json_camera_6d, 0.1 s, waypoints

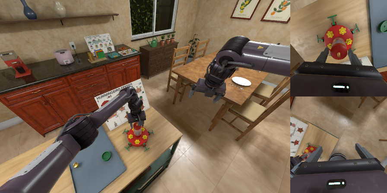R 305 7 581, 9 53 84, 95 22 -24, 110. L -54 199 752, 0 75 67, -97 15 -18, 64. Base. Camera 804, 0 -75 -66
{"right": {"position": [0.305, 0.007, 0.581], "rotation": [0.307, -0.820, 0.483, 0.948, 0.216, -0.235], "gripper": 0.110}, "left": {"position": [-0.054, 0.199, 0.752], "rotation": [0.233, 0.649, -0.724, -0.972, 0.152, -0.176], "gripper": 0.064}, "base": [0.000, 0.000, 0.000]}

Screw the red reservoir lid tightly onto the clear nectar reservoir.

{"right": {"position": [0.305, 0.007, 0.581], "rotation": [0.306, -0.820, 0.483, 0.948, 0.215, -0.236], "gripper": 0.110}, "left": {"position": [-0.054, 0.199, 0.751], "rotation": [0.301, 0.632, -0.714, -0.954, 0.202, -0.224], "gripper": 0.050}, "base": [0.000, 0.000, 0.000]}
